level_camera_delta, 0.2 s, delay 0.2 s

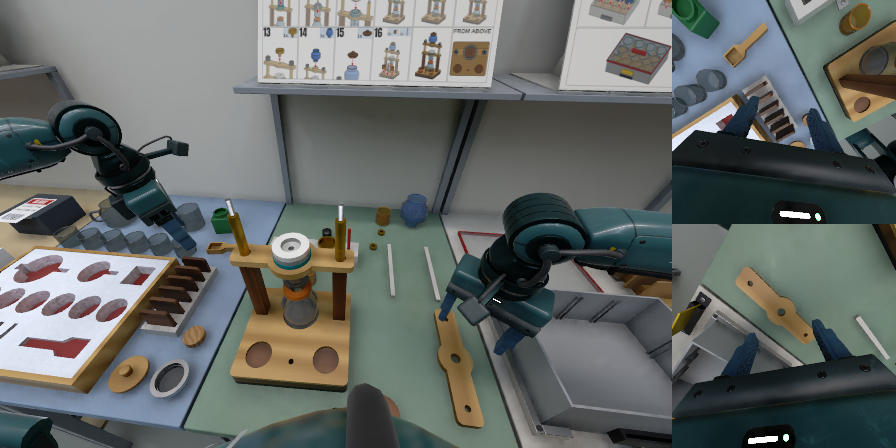R 216 381 205, -1 100 0, -78 -1 63, 76. L -294 313 361, 16 98 13, 65 -1 -76, 68. Base. Head 6 39. Camera 1276, 0 63 78, 100 0 0

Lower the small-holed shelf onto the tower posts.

R506564496500478500500 L500500500
